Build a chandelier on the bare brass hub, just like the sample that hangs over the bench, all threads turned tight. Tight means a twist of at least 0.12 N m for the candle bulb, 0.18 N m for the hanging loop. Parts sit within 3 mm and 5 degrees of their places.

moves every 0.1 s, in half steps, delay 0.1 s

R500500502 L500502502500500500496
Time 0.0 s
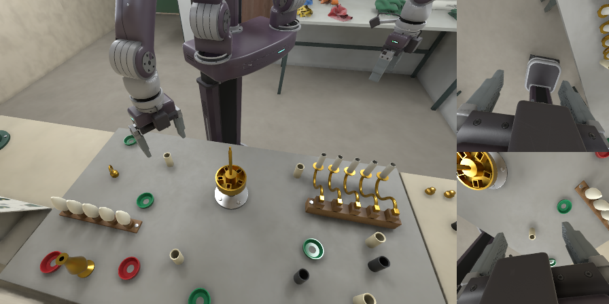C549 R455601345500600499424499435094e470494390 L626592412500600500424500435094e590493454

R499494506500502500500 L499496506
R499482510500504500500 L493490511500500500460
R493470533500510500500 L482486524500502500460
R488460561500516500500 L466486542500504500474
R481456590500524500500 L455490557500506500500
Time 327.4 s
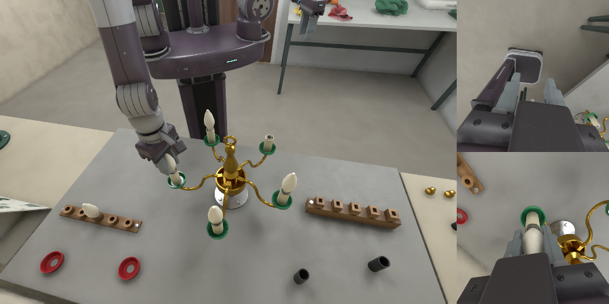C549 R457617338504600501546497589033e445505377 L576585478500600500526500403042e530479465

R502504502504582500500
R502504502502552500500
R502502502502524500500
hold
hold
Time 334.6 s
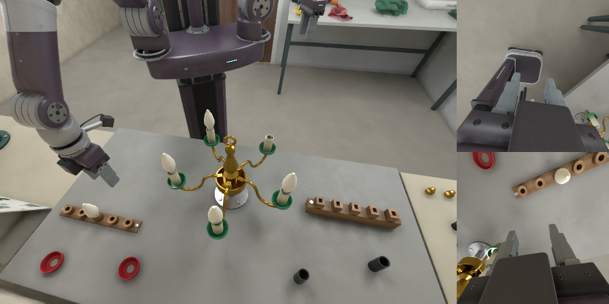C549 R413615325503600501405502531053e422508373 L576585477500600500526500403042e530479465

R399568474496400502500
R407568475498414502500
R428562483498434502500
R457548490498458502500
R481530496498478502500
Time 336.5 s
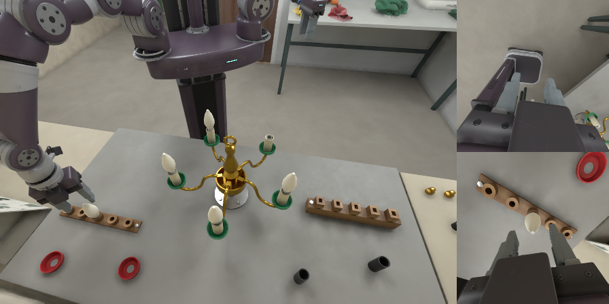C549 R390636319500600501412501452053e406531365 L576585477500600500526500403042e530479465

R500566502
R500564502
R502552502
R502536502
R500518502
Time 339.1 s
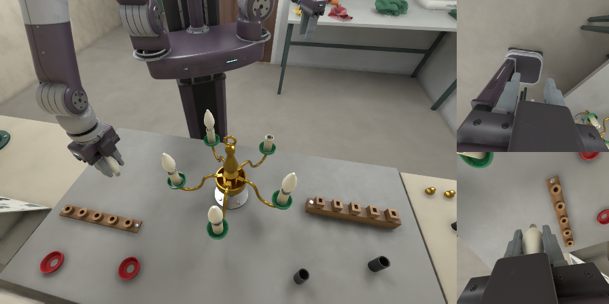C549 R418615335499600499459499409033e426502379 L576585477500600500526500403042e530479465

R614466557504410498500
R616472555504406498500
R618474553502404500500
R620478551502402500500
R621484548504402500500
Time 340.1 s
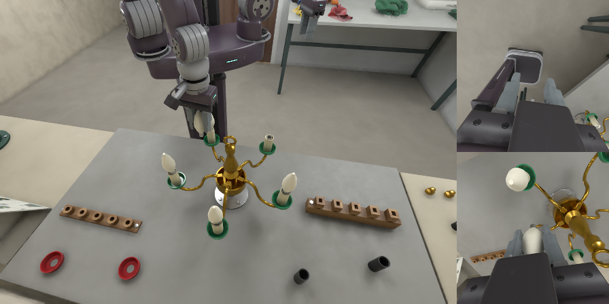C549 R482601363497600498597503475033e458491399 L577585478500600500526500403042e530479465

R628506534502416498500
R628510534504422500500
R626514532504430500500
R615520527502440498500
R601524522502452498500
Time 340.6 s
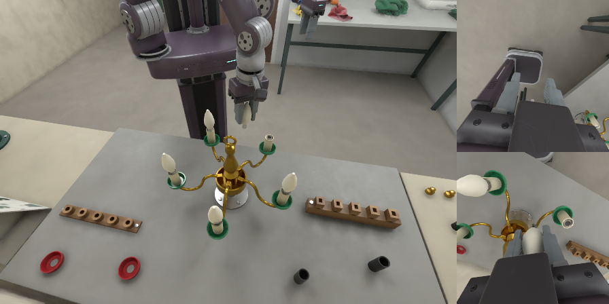C549 R511602371496600498592504539033e476499402 L577585478500600500526500403042e530479465

R570526515502468498500
R539524508500482498500
R515516505500492498500
hold
hold
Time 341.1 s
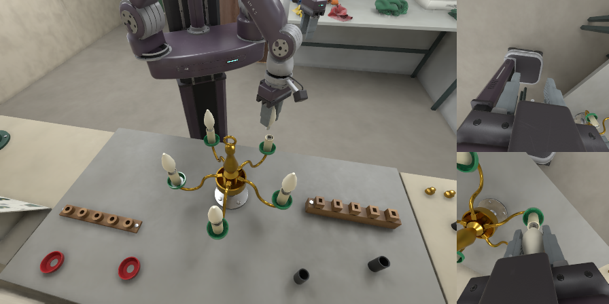C549 R531607375497600498575504566033e486507403 L577585478500600500526500403042e529479465

R498500500
R500502498
R501506494
R505514487498500498500
R506520483
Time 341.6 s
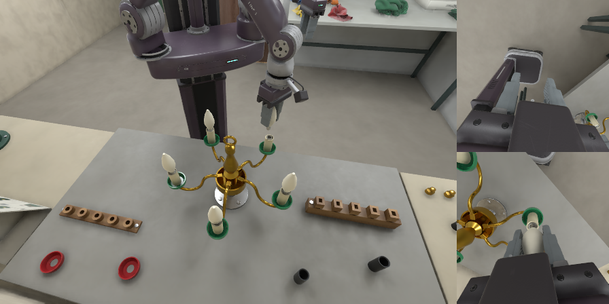C549 R531608375497600498575503566033e486508402 L577585478500600500526500403042e530479465

R506522483498498498500
R503520490
R500514496
R498510500
R496510502
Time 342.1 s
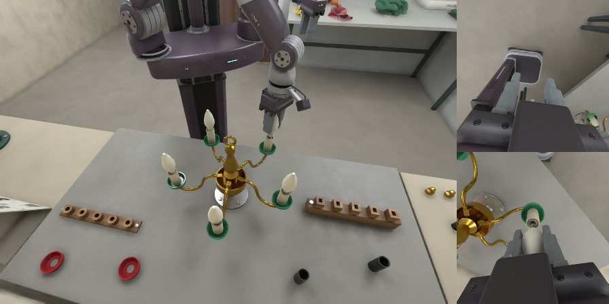C549 R533612371498600497574504567033e488511400 L577585477500600500526500403042e530479465

R496510500
R496508500
R498504500
hold
hold
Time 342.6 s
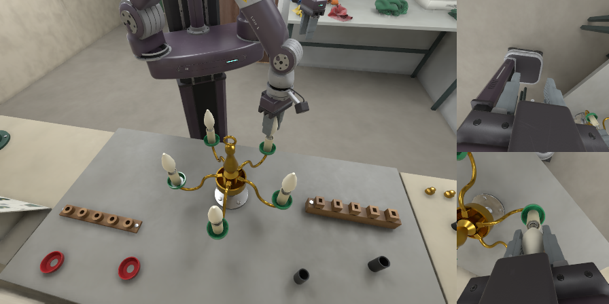C549 R532614372498600497574504567033e488512400 L577585478500600500526500403042e530479465

R498502500
hold
R496502500
R496502500
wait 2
R498504500500500500505
R498508500
R498510500
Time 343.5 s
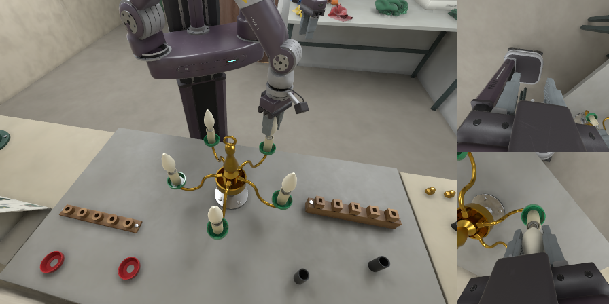C549 R532614372498600497574504567033e488513400 L577585478500600500526500403042e530479465

R498510500500506500500
R498506500498528498500
R496504500498554498500
R496504500498584498500
R496504500498608498500
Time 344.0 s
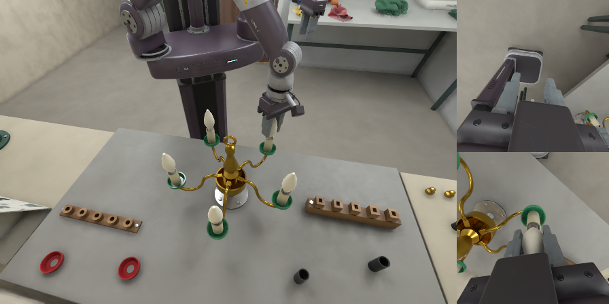C549 R532616372498600497586504551033e489513400 L577585478500600500526500403042e530479465

R496504500496620498500
R496506500496622498500
R496506500496620498500
R496504500496620498500
R496504500496622498500
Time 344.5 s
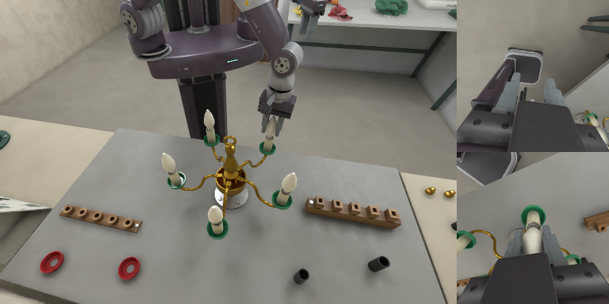C549 R533616372497600497588501452033e489514400 L577585478500600500526500403042e529479465

R496504500498622498500
R496504500498622498500
R496504500498620498500
R498504500496620498500
R498504500496620498500
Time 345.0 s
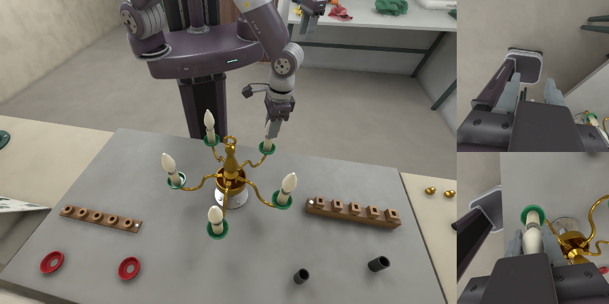C549 R533616372497600498498498400033e489515399 L577585478500600500526500403042e529479465

R498504500498622496500
R498504500498622496500
R498504500498620496500
R498504500498620496500
R498504500498622496500
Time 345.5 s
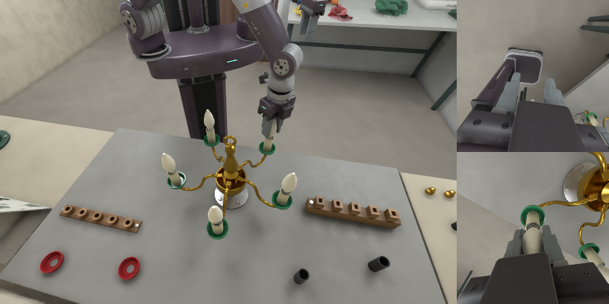C549 R533616371498600499410497456033e489515399 L577585478500600500526500403042e530479465

R498502500498622496500
R498502500498620496500
R498502500496620496500
R498502500496620496500
R498502500498622496500
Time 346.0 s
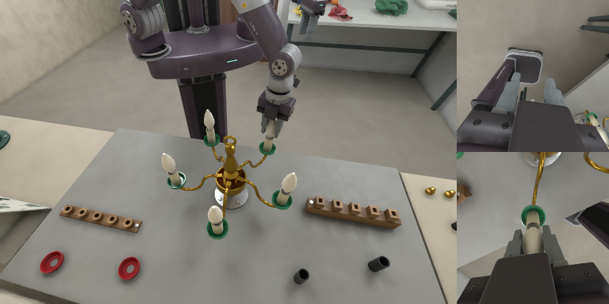C549 R532616371499600498419500559033e488514399 L577585478500600500526500403042e530479465

R498502500498622496500
R498504502498614498500
R498504502498582498500
R496504502500546498500
R496502500500526500500
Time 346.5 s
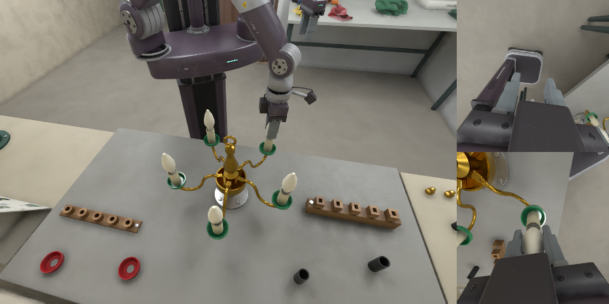C549 R532616371499600497500503600033e488514399 L577585478500600500526500403042e530479465

R496504500500522500500
R498504500500522500500
R498504500500520500500
R496504500500512500500
hold
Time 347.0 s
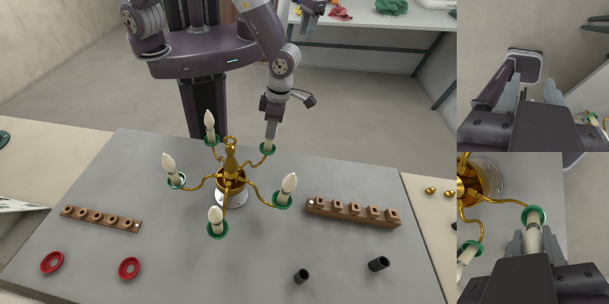C549 R532616371499600497526504596033e489514400 L577585478500600500526500403042e530479465

hold
R498504500500500500513
hold
R498502500
hold
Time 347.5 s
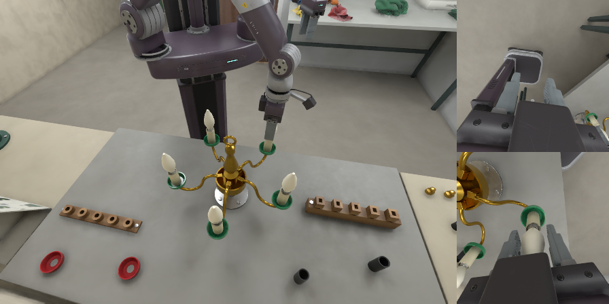C549 R532617371499600497528504596046e489515400 L577585478500600500526500403042e530479465

R498500500500496500500
R498500502502474502500
R498498502504448502500
R500500502504418502500
R498500500504398502500
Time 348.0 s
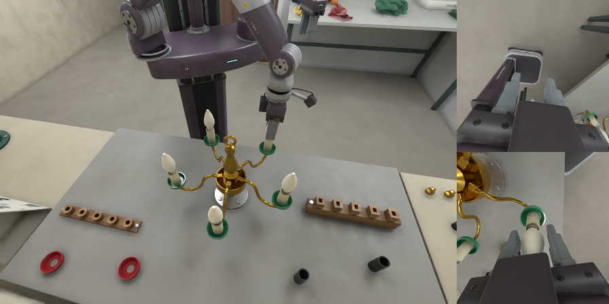C549 R532616372498600498510503599046e489514399 L577585478500600500526500403042e530479465

R498502500504388504500
R498500500502386502500
R498502502502386502500
R498502502504384502500
R498502500504384504500
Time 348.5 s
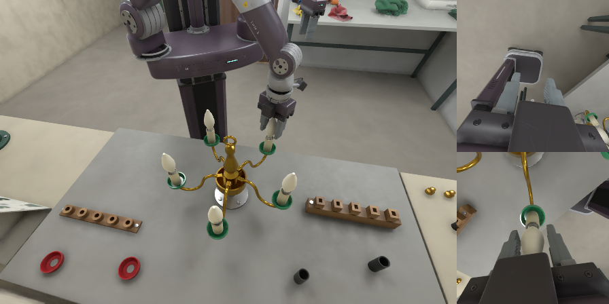C549 R532616372498600498423500564046e489514400 L577585478500600500526500403042e530479465

R498500498504386502500
R498500500504386502500
R496502500504386502500
R496502500502386502500
R498502500502386502500
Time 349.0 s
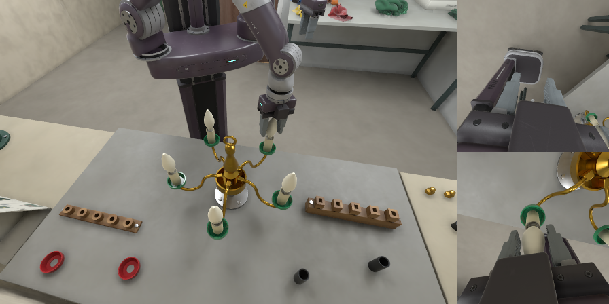C549 R532616372498600498406498466046e489514399 L577585478500600500526500403042e530479465

R498500502502384504500
R498502502504384504500
R498502500504386502500
R498502500504386502500
R496502500502386502500
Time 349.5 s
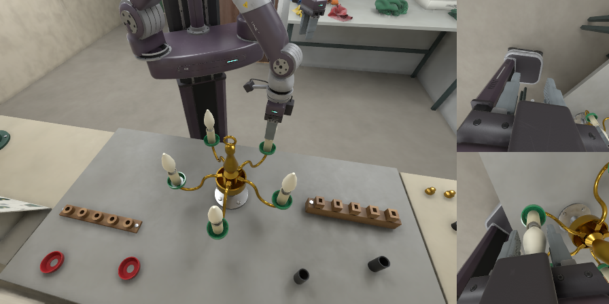C549 R533616372498600498481498402046e489514399 L577585478500600500526500403042e530479465

R498502500502386502500
R498500500502386502500
R498500500504384502500
R498502500504384504500
R498502500502386502500
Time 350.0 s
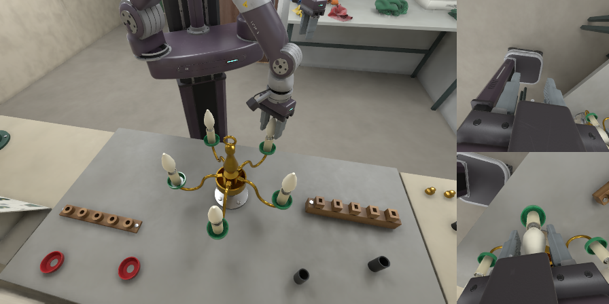C549 R532616372498600498567500426046e489514399 L577585478500600500526500403042e530479465

R496502500502386502500
R496502500502386502500
R498502500504386502500
R498500502504388502500
R498500500502406502500
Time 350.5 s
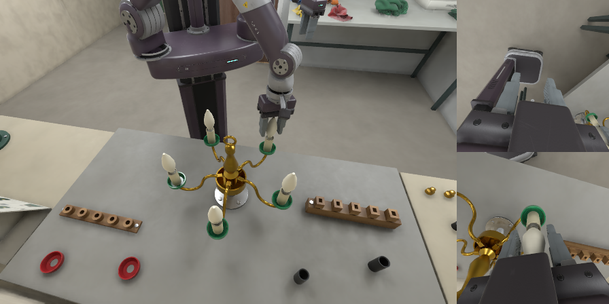C549 R532616372498600498595503530046e489514399 L577585478500600500526500403042e530479465

R498502500502430502500
R498502500502460500500
hold
hold
hold
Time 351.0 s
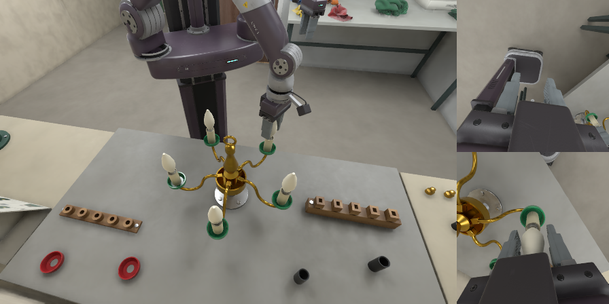C549 R532616372498600498566503575046e489514399 L577585478500600500526500403042e530479465

R498502500500500500482
hold
R498500502
hold
R500500502498514500494
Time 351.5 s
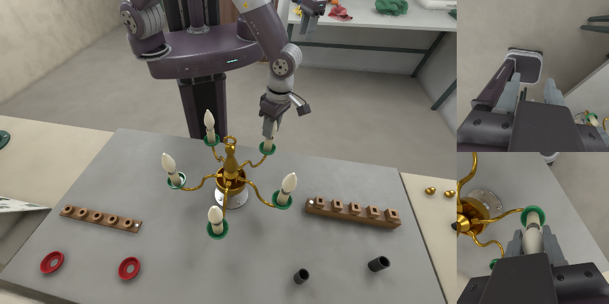C549 R532616372498600498566503575033e489514399 L577585477500600500526500403042e530479465

R500500502498538498500
R498500502498568498500
R498500502498594498500
R498500502496610498500
R498502500496614498500
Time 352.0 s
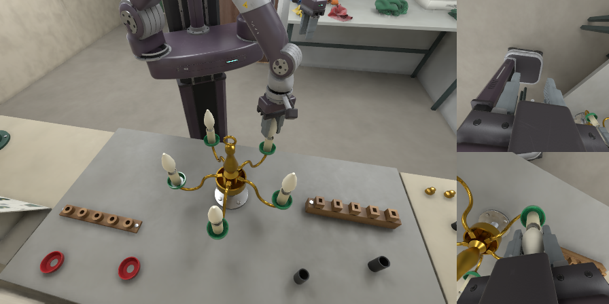C549 R532616372498600498595503530033e489514399 L577585477500600500526500403042e530479465

R498502500496614498500
R498502502496614498500
R496502502498614498500
R496500500498614496500
R498500500498616496500
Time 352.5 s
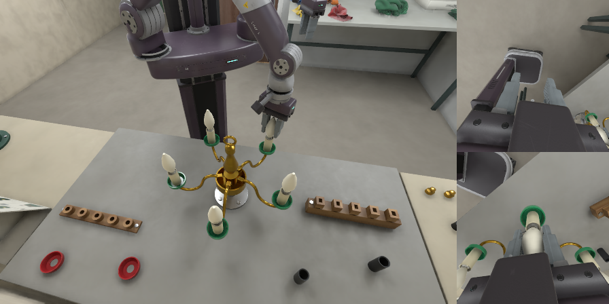C549 R532616372498600498575500433033e489514399 L577585478500600500526500403042e530479465

R498502502496616498500
R498502502498614498500
R498502502498614496500
R498502502498614496500
R498502502498616496500
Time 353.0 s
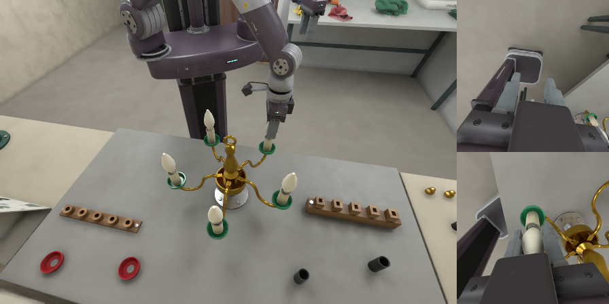C549 R532617372498600497481497402033e489515399 L577585477500600500526500403042e530479465

R498502502498616496500
R498500502498616496500
R498500502498614496500
R500500502498614496500
R500500502498614496500
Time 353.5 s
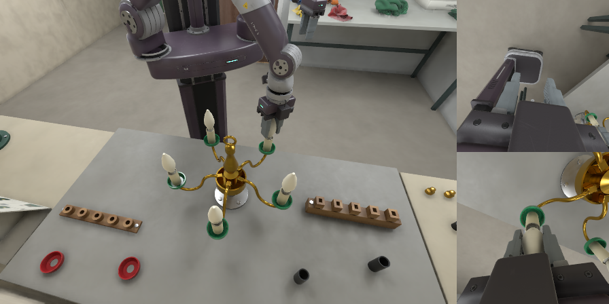C549 R532617371497600497406497467033e489515399 L577585477500600500526500403042e530479465

R500500502498614496500
R500500502498616496500
R500500504498616496500
R500500504496614496500
R500500504496614496500
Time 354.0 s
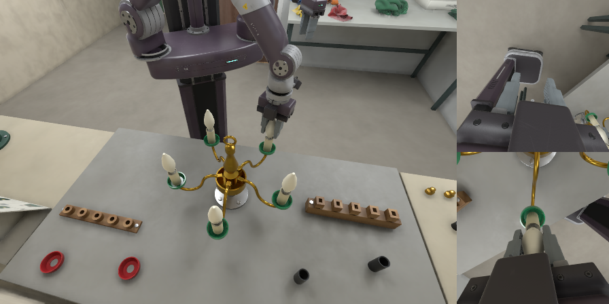C549 R532617371498600498423499564033e489515399 L577585477500600500526500403042e530479465

R500500502496614496500
R500500502498616496500
R500500502498604496500
R500500502498584498500
R500500502498556498500
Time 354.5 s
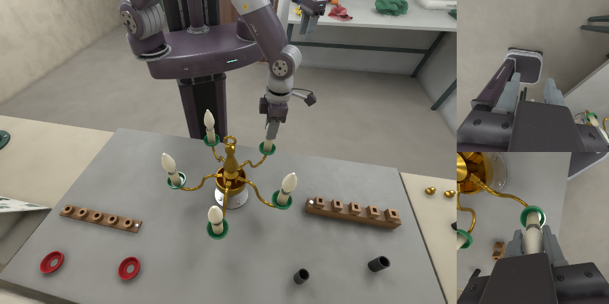C549 R532617372498600498510503599033e489515399 L577585477500600500526500403042e530479465

R500500502500526500500
hold
hold
hold
R498502502500500500500
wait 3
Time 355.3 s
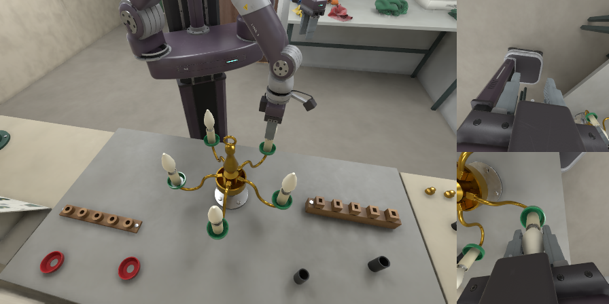C549 R532617372497600498529503596033e489515399 L577585478500600500526500403042e530479465

R498500500500500500513
hold
hold
hold
R496502500500488500500
R498500502502466500500
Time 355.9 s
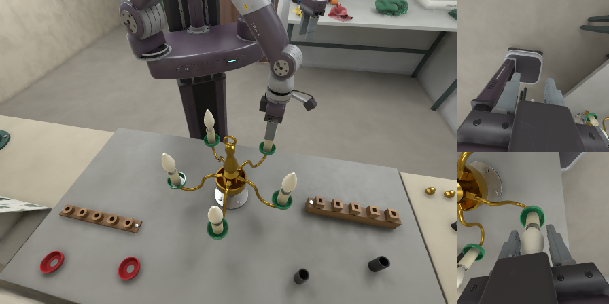C549 R532617372497600498529503596046e489515399 L577585478500600500526500403042e530479465

R498498502502438500500
R498498502504412500500
R498500502504394502500
R498502500504388502500
R498502500502386502500
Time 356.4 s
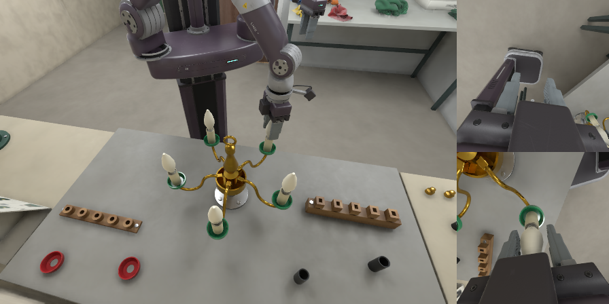C549 R532617372498600498469501595046e489515399 L577585478500600500526500403042e530479465

R498502500502386502500
R498500500504386502500
R498502500504386504500
R498502500502394502500
R498502500502412502500
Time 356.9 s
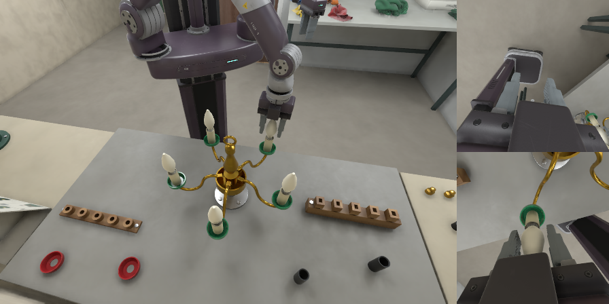C549 R532617372498600498402498522046e489515399 L577585478500600500526500403042e530479465

R498500500502438502500
R498500500502470502500
R498502500500492500482
hold
hold
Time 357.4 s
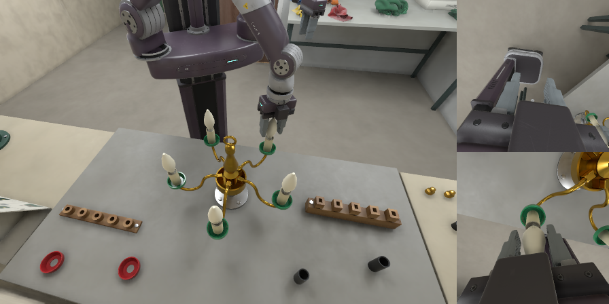C549 R533617372498600498403497475044e489515399 L577585478500600500526500403042e530479465

hold
R498500502500506500500
R498500502500520500494
R498500500498538498500
R498500500498556498500
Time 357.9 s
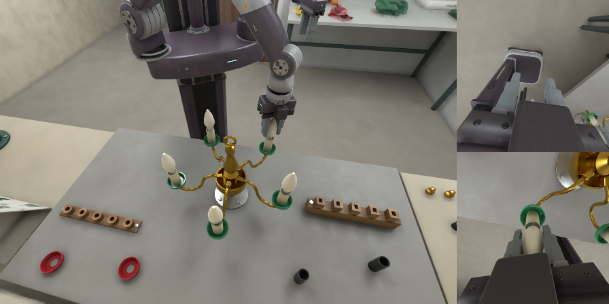C549 R532617372498600498402497481033e489515399 L577585477500600500526500403042e530479465

R498502502498564498500
R498502502498556498500
R498502500498544498500
R498500500500538498500
R496502500500536500500
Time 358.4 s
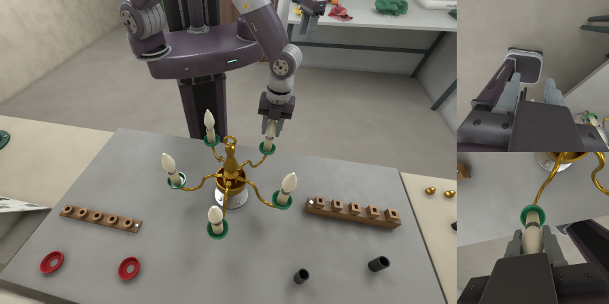C549 R533617372498600498403499526033e489515399 L577585478500600500526500403042e530479465

R496502502500536500500
R496502502500536500500
R496502500500536500500
R496502500500532500500
R496502502500488500500
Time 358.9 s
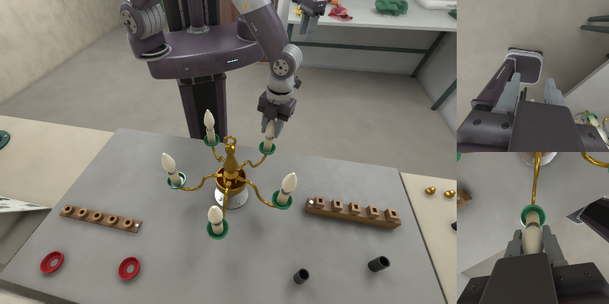C549 R533617372498600498417499555033e489515399 L577585478500600500526500403042e530479465

R496502502
hold
hold
hold
R500502498500512500500
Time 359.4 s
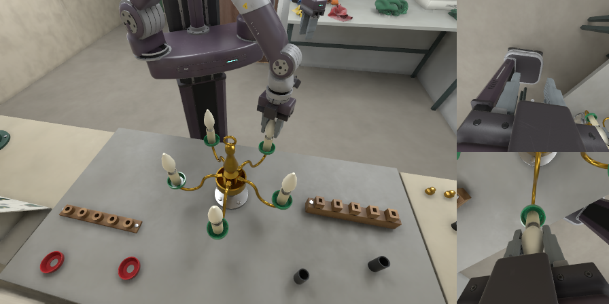C549 R532617372498600498416499554033e489515399 L577585478500600500526500403042e530479465

R500502498498526498500
R496502500500530500500
R494502503500526500500
R496500502500516500500
hold
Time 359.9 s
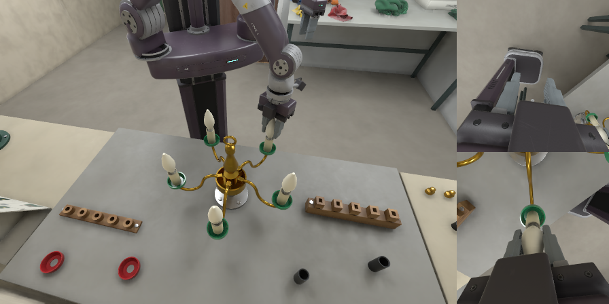C549 R533617372498600498426500568033e489515399 L577585478500600500526500403042e530479465

hold
R496502502500502500513
hold
hold
hold
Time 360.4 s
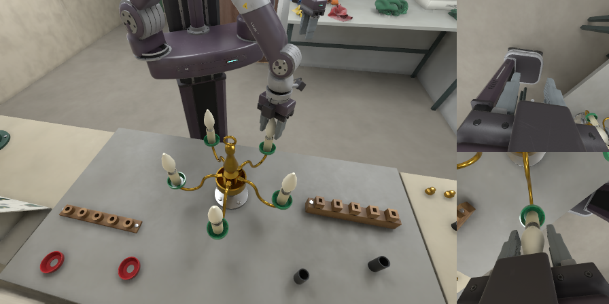C549 R532617372498600498428500569046e489515400 L577585478500600500526500403042e529479465

R498498500
R498488500
R498474500
R500454500
R498438502
R496430500500502500500
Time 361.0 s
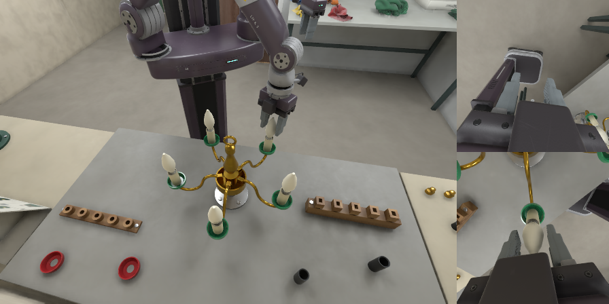C549 R533611372498600498428501570046e487511400 L577585478500600500526500403042e530479465

R488430497500504500500
R455436488500512500500
R420446480502518502500
R393456474502526500500
R379466474500530500500
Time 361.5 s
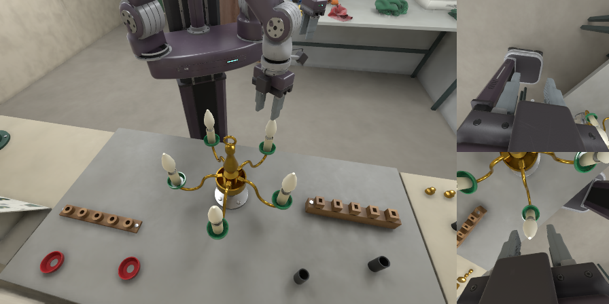C549 R527595370499600497432501574046e478499403 L577585478500600500526500403042e530479465

R373472478500532500500
R374476482500534502500
R372478486500538502500
R372480490500540502500
R371484497500542502500
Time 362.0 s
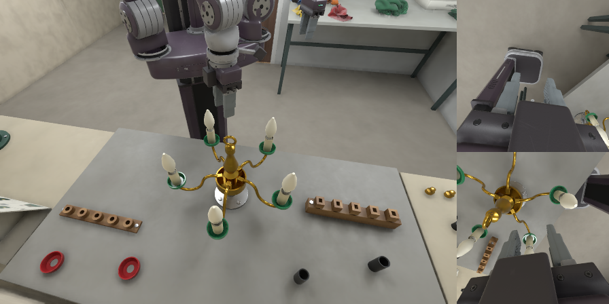C549 R493586364499600498458501591046e457487405 L577585478500600500526500403042e530479465

R370486503500542502500
R370486509500542500500
R371488517500544502500e445470538 Le496498496
R374490524500544502500e453470537
R374492530500546502500e458470538 Le500496500
